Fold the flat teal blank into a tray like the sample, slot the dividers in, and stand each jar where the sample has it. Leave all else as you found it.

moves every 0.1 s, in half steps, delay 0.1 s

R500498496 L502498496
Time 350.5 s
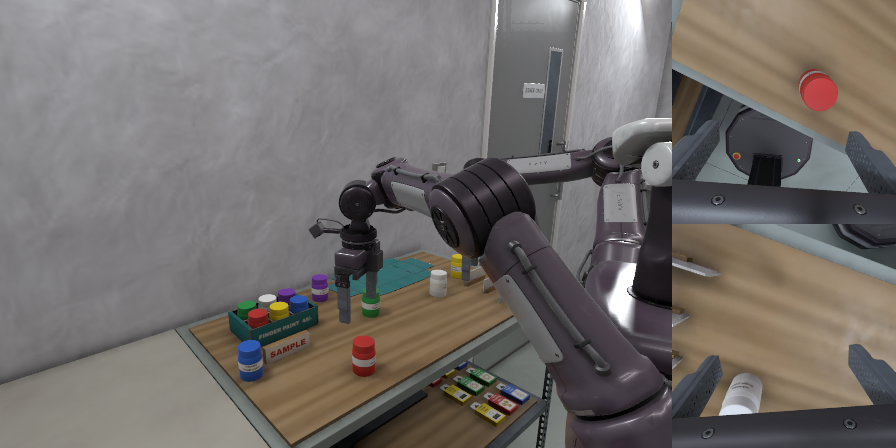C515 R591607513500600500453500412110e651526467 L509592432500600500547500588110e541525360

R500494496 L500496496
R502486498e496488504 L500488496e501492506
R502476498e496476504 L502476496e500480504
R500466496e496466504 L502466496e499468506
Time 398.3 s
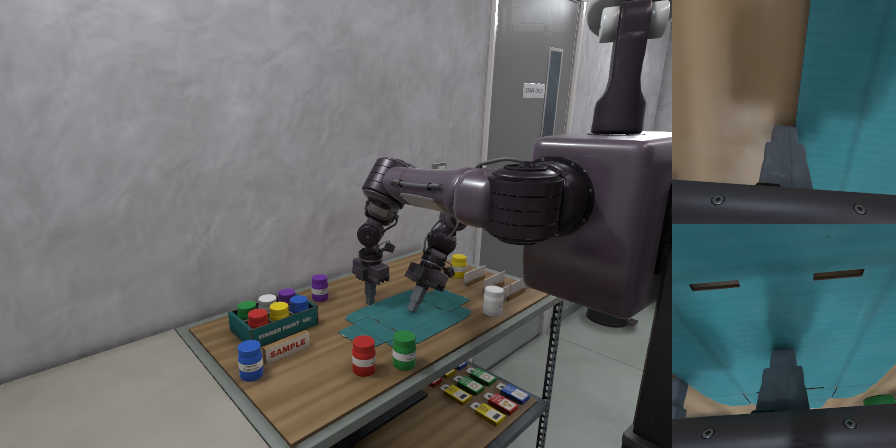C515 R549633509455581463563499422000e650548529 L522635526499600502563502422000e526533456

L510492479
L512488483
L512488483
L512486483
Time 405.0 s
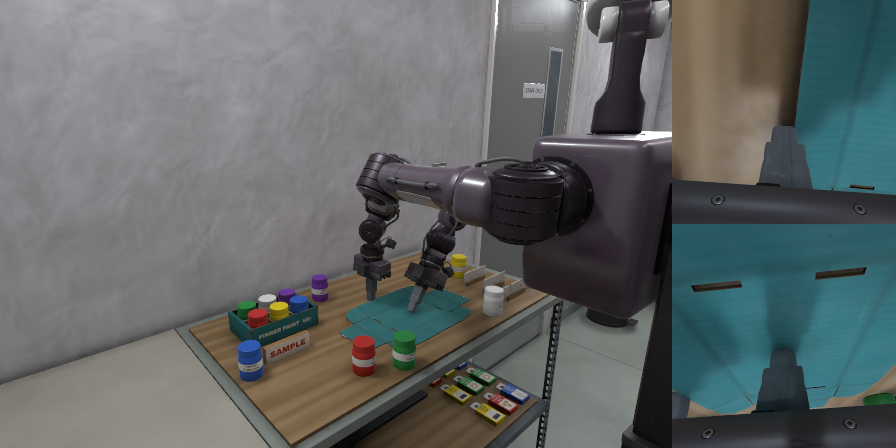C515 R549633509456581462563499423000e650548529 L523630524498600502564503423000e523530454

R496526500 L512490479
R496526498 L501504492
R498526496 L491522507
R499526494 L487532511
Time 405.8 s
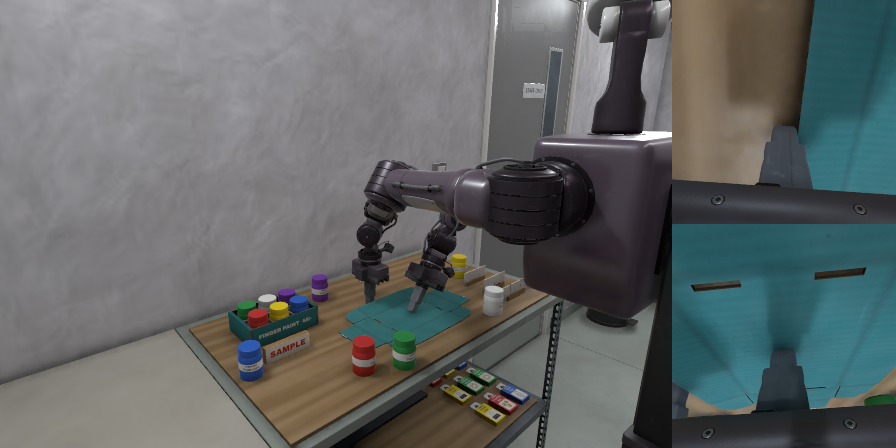C515 R549633509455581464563500422000e650548529 L522635525500600500563500423000e527535456

L508486487
L510480483
L512476481
L517472476
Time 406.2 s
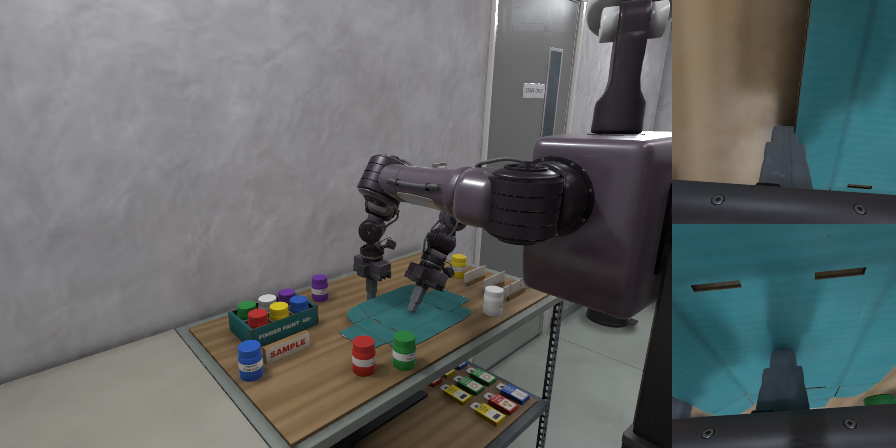C515 R549633509455581463563500422000e650548529 L523630523499600501563501423000e523531454

L522470470
L526472463
R498526496 L531480459
L529492459e480484482
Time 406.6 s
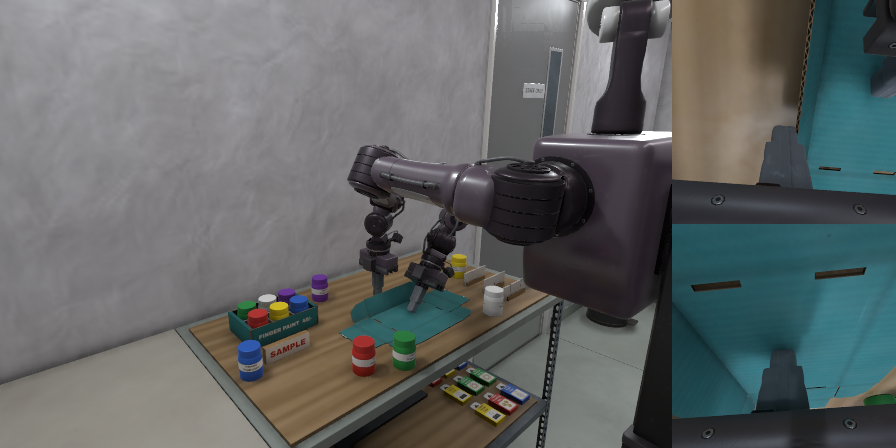C515 R549633509455581464563500422000e650548529 L529625517499600501563501423000e517526449

L529502461
R499526494 L524510467
R501526494 L519516472
L514516480
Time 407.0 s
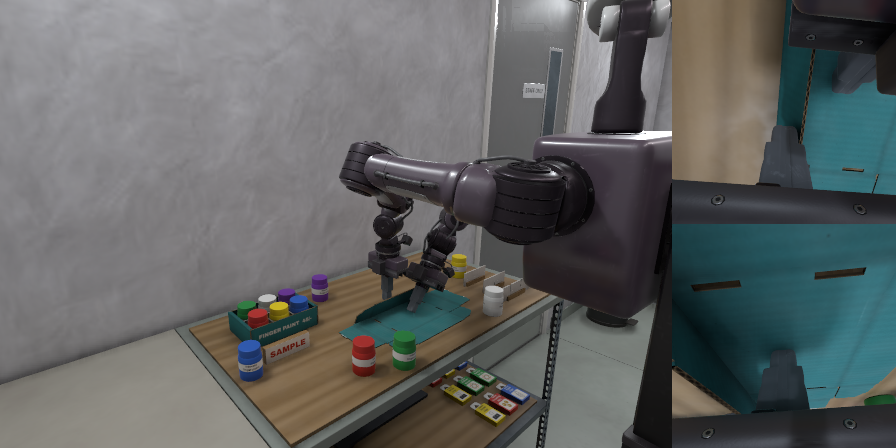C515 R549633509455581464563500422000e651548529 L534626511499600501563501423000e514525446

L510514485
hold
hold
hold
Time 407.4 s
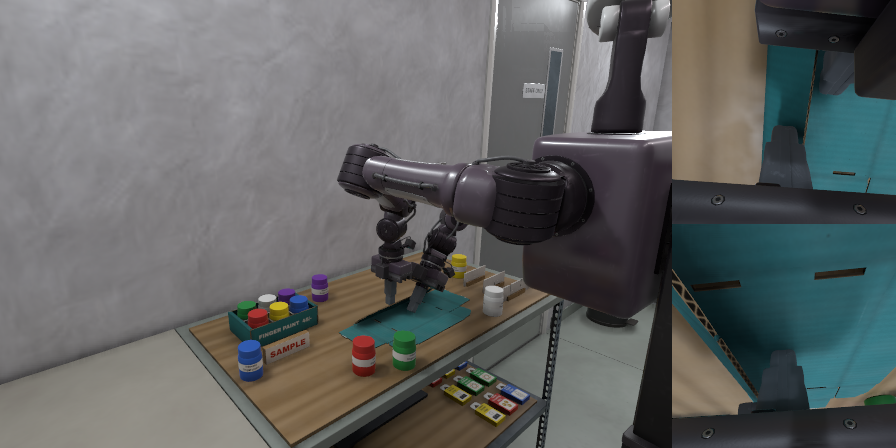C515 R549633509454581464563501422000e651548529 L535627509499600500563501423000e514526446

L503482490
L512462481
L536466452
L560484420e479486473
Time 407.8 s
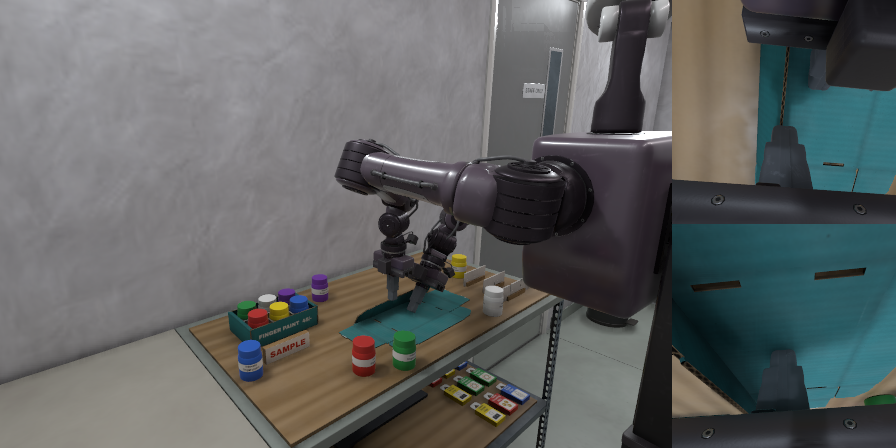C515 R549633509454581464563500422000e651548529 L537622507500600500563500423000e513523444

L569498407
L571506408
L568518413
L562526421
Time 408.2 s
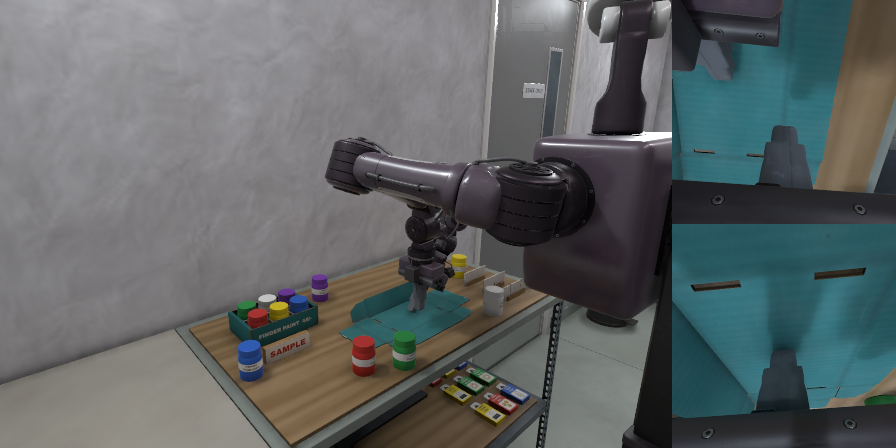C515 R549633509454581464563501422000e651548529 L555623485500600500563501423000e507523438

L543534441e503520506
L524542465e507520511
L510542485
L500538496
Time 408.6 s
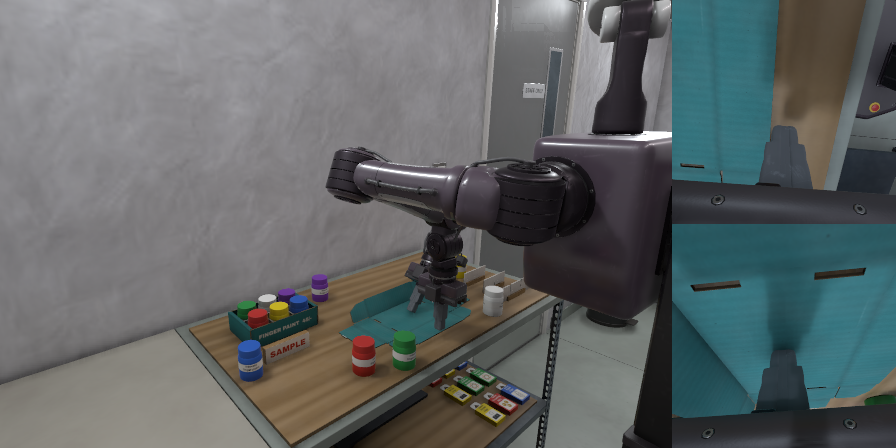C515 R549633509454581464563501422000e651548529 L562631476500600500563500423000e508528440

L496530502
L494520503
R501526492 L491510507
R503526490 L489504511
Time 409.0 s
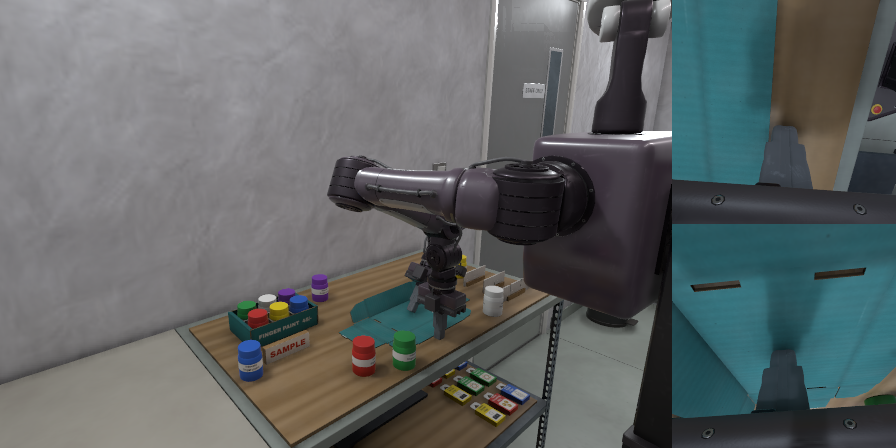C515 R549633509454581464562501422000e651548529 L562635477500600500563500422000e508531440

R503526488 L484502516
R506526487 L484502516
L484496514
L484490514
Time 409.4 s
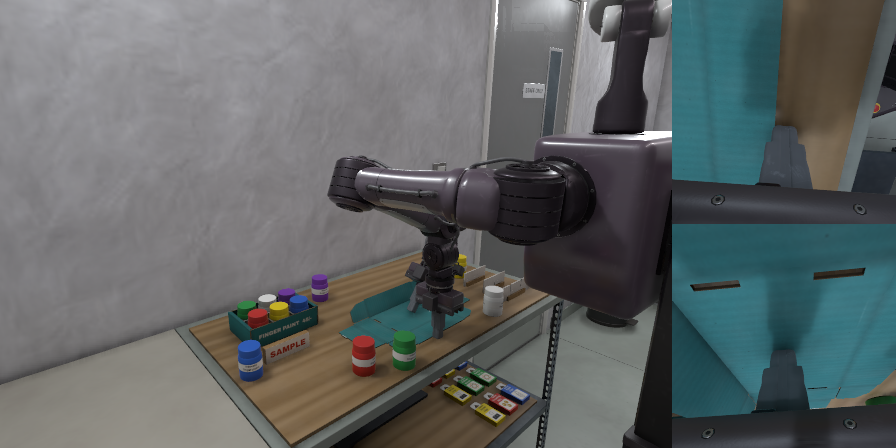C515 R549633509453581465562502422000e651548529 L561635478501600498563498422000e508531440

L488486515
R508526485 L488482515
L488480515
L488478515
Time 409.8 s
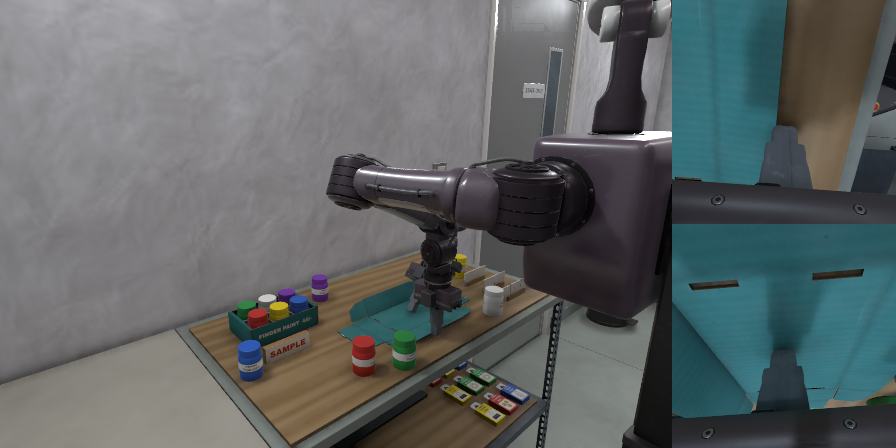C515 R549633509453581465562502421000e651548529 L560633478501600498563498422000e508530440

R506526485 L488478517
R506526487 L488480517
R503526488 L497496506
R503526490 L507512493
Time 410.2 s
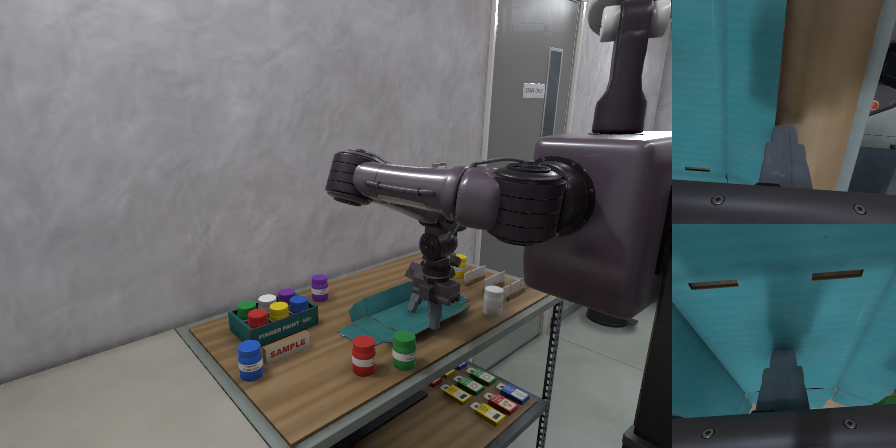C515 R549633509454581465562502422000e651548529 L559630479500600498563498422000e508528439

L511526489
R501526492 L507530489e507516509
R503526490 L498520498e504506504
L489506509
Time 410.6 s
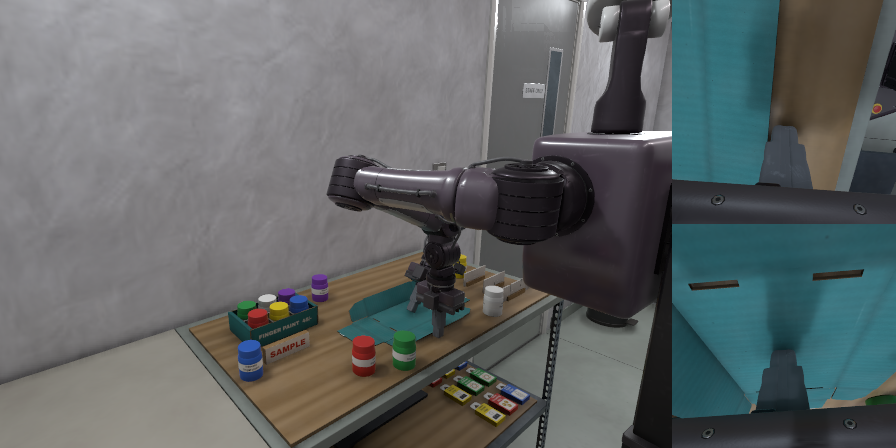C515 R549633509454581464562501422000e651548529 L561635477500600499563500423000e508530440

R505526489 L489494511
R506526487 L491484509
L488476513
L484470516
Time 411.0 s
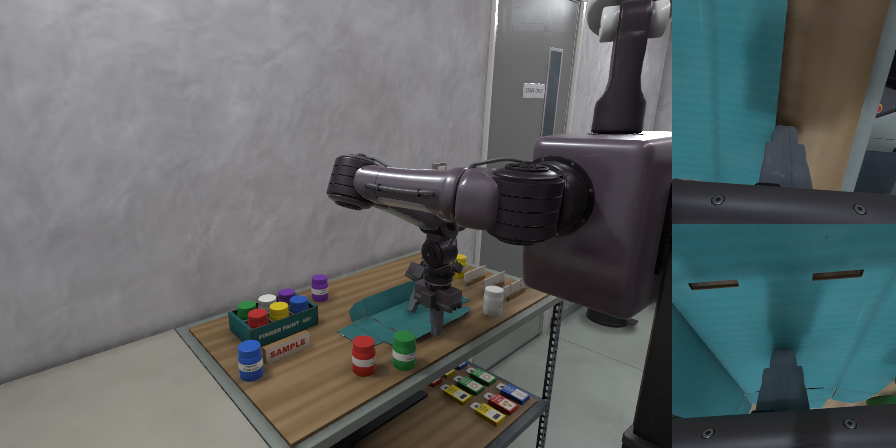C515 R549633509454581465562502422000e651548529 L560633479500600499563499422000e508530440

L479466522
L474466529
R505526489 L468470537
R503526488 L463478542
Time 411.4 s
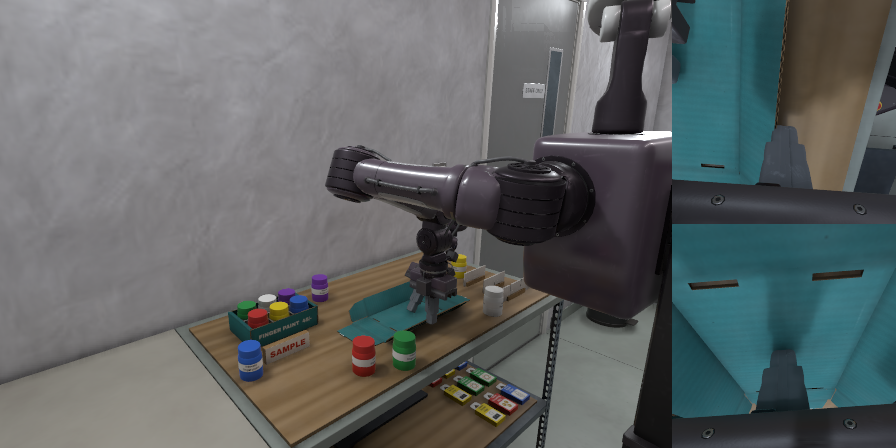C515 R549633509453581465562502422000e651548529 L556625484501600499563499422000e508525439

R503526490 L461494542
L463506540e505496507
L470514531
R501526492 L477516524
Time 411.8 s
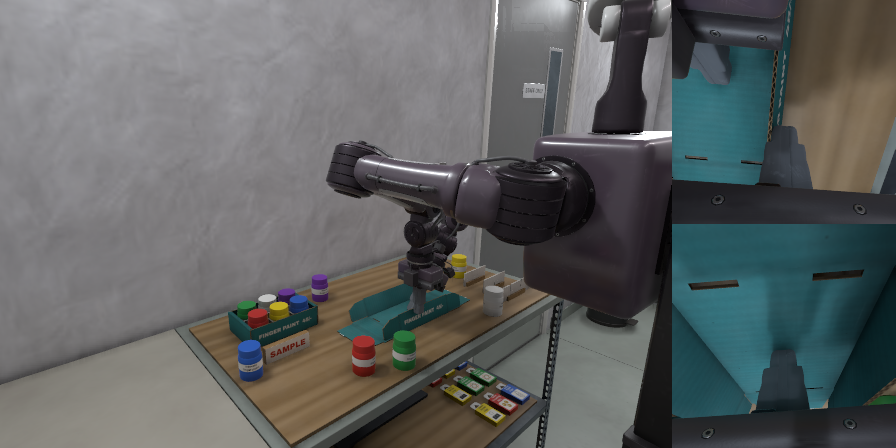C515 R549633509454581465562501422000e651548529 L550625492500600500563500422000e508524440

L482516514
L487514509
L492510503
hold
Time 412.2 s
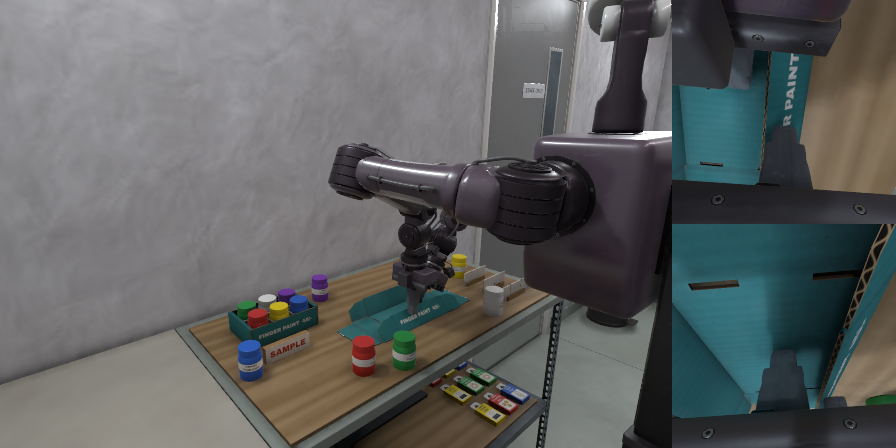C515 R549633509454581464562501422000e651548529 L548627494500600500563500422000e509525441

hold
L493468489
L491436477
L482438448
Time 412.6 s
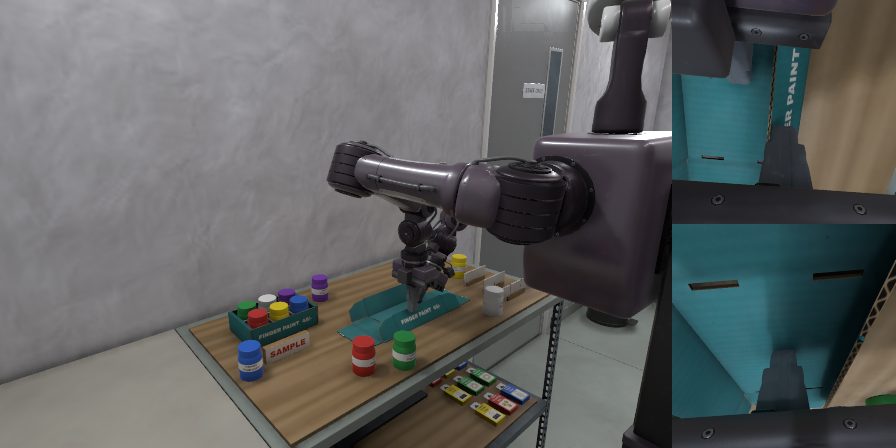C515 R549633509454581464562501422000e651548529 L547620492500600500563500422000e507522437

L478462413e460472431
L476480399
L475494402
L482514429
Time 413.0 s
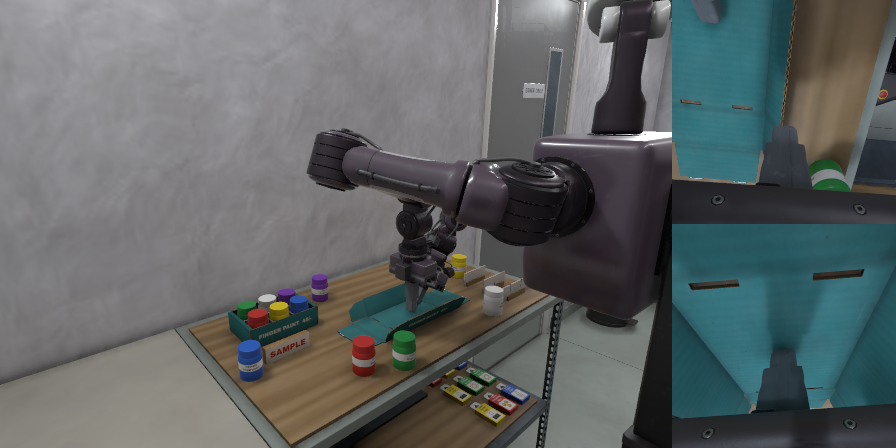C515 R549633509454581464562501422000e651548529 L543615472500600500563500423000e498518421

L491532459
L492554481
L487566492
L471548505e500518504
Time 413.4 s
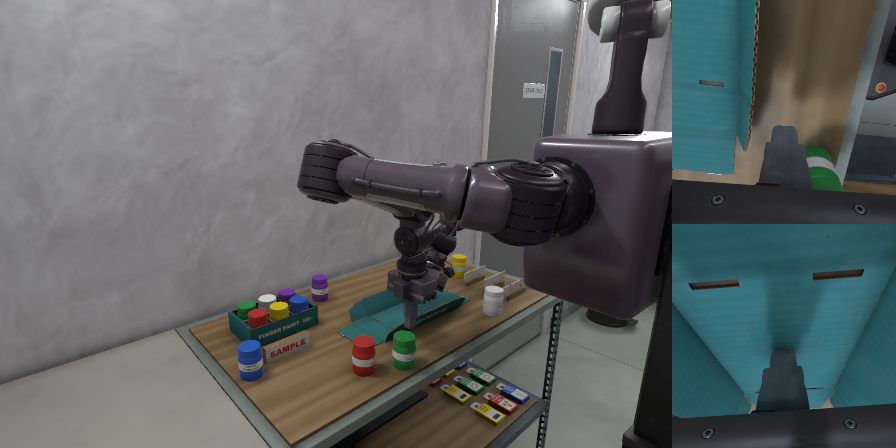C515 R549633509454581464562501422000e651548529 L541625467500600500563500423000e496524418

L458524515
L450506532
L451502545
L463500558
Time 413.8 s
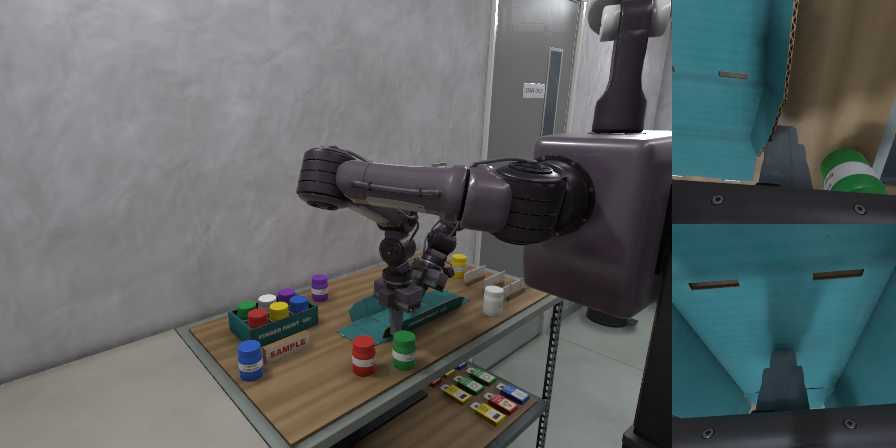C515 R549633509454582464562501422000e651548529 L531628473500600500563500422000e496524418

L482500564
L507500563
L526500557
L544500541e530498552
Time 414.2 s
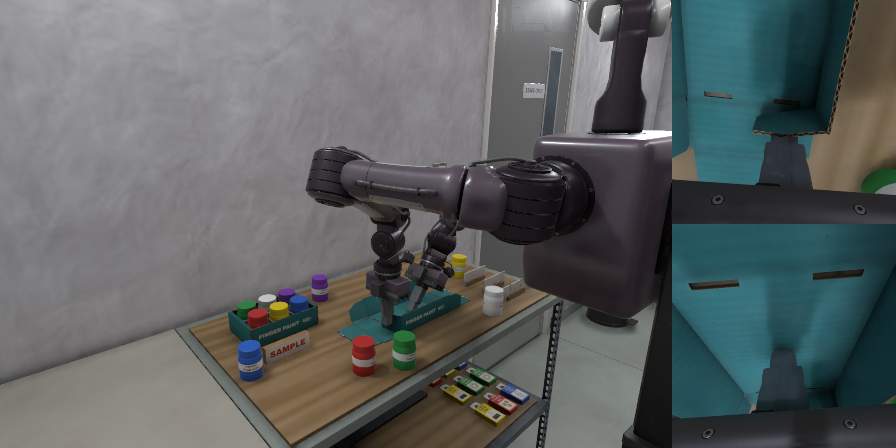C515 R549633509454581464562501422000e651548529 L530628485500600499563500423000e499525426

L555500527e529500546
L558500507
L552500490
L529500489
